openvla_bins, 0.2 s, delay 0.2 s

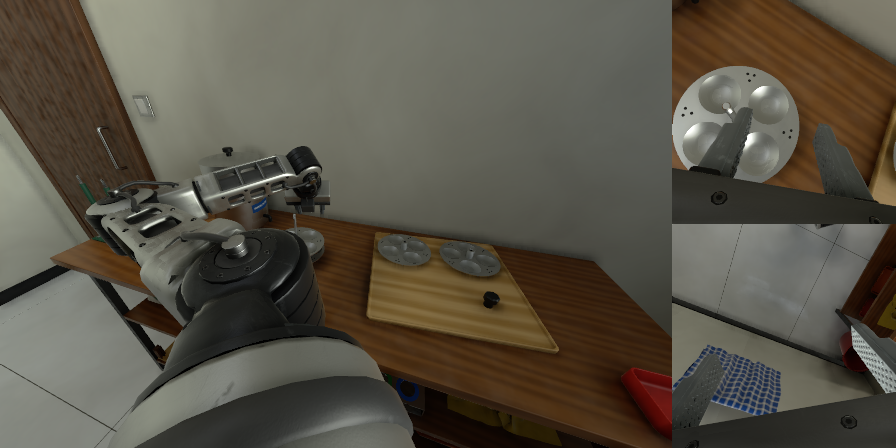R 360 151 -310, 0 86 51, -31 -49 82, 110. L -73 -42 653, -3 37 93, 100 -1 4, 53. Base. Head 72 31. Camera 485, 0 -86 -51

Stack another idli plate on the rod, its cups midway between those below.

128 128 128 128 128 128 255 165 134 137 126 152 142 123 128 128 128 128 128
